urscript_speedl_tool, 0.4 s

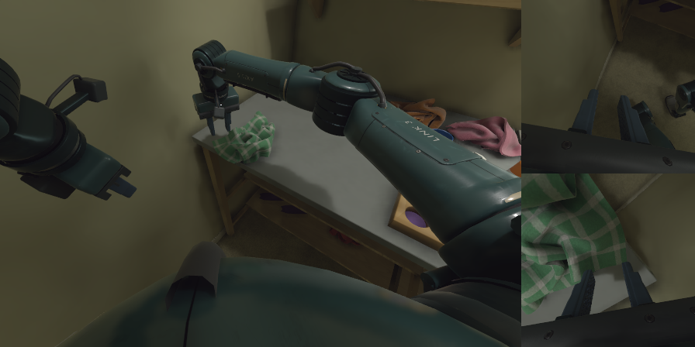R -124 367 508, -8 98 16, -89 0 -45, 38. L -240 265 209, -7 94 33, 88 21 -41, 28. Base. Head -14 48. Camera 1225, 0 75 66, 100 0 0

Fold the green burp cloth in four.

speedl(in_tool([-0.004, 0.007, 0.057, 0.00, 0.00, 0.00]), a=5) # right
rq_move(167) # right
speedl(in_tool([0.000, 0.000, 0.000, 0.00, 0.00, 0.00]), a=5) # left
rq_move(191) # left
set_base([0.000, 0.000, 0.000])
set_head([0.00, 0.00])
